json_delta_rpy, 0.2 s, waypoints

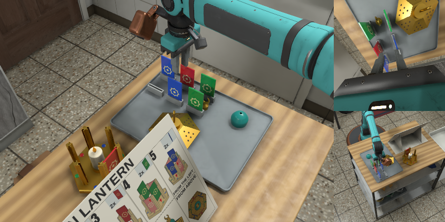R 828 71 946, 0 0 -100, -22 98 0, 30. Base. Camera 259 492 1581, 54 -35 -77, -56 -83 -2

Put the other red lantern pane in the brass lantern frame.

{"arm": {"position": {"x": 16.7, "y": -39.7, "z": -11.5}, "rotation": {"roll": 0.0, "pitch": 0.1, "yaw": 7.5}}, "base": {"forward": 0.0, "left": 0.1, "turn_left": 0.0}}
